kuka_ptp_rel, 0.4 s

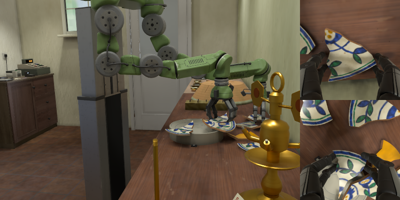R joints -35 -5 78 24 40 -118 92, 466 78 64, 2 2 -100, 95 -30 1, 61, tips 18 -41 147, 18 35 147, -18 43 147, -18 -45 146. L joints 16 24 27 46 41 -120 -57, 591 348 13, 0 0 -100, -15 99 0, 123, tips 18 69 147, 18 -70 147, -18 -69 147, -18 69 147. Torso joints 748. Base. Camera 750 -1138 392, -46 87 -19, 89 46 -3

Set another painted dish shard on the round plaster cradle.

R: PTP_REL {A1 0.01, A2 0.40, A3 -0.30, A4 -0.17, A5 -0.06, A6 0.10, A7 -0.06}
R: GRIP(64.4)
R: SET_thumb({thumb_x -0.3, thumb_y -11.8, thumb_z 1.0})
R: SET_index({index_x 1.0, index_y 14.9, index_z 1.7})
R: SET_middle({middle_x 1.0, middle_y 20.9, middle_z 2.1})
R: SET_ring({ring_x 1.0, ring_y -19.9, ring_z 1.7})
L: GRIP(110.5)
L: SET_thumb({thumb_x 0.0, thumb_y -5.9, thumb_z -0.1})
L: SET_index({index_x 0.0, index_y 6.7, index_z -0.1})
L: SET_middle({middle_x 0.0, middle_y 7.0, middle_z -0.1})
L: SET_ring({ring_x 0.0, ring_y -7.2, ring_z -0.3})
